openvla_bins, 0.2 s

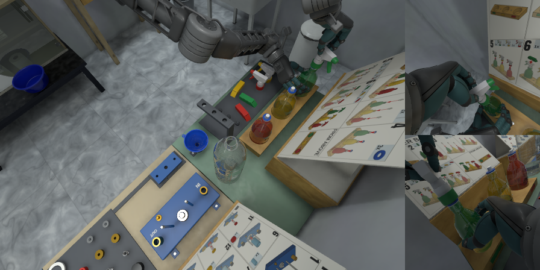R 404 -212 747, 90 34 26, -23 89 -39, 63, tips 16 9 124, 21 85 125, 4 87 125, -13 85 122. L 393 -274 608, 11 40 91, -92 38 -5, 10, tips 15 -32 124, 24 -58 125, 8 -57 125, -10 -44 56. Base. Camera 710, -9 -41 -91

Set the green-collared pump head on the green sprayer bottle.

128 128 128 128 128 128 127 128 128 128 128 128 128 128 128 128 128 128 128 129 129 131 128 128 128 0 128 128 128 128 128 128 128 128 128 128 128 128 128 128 128
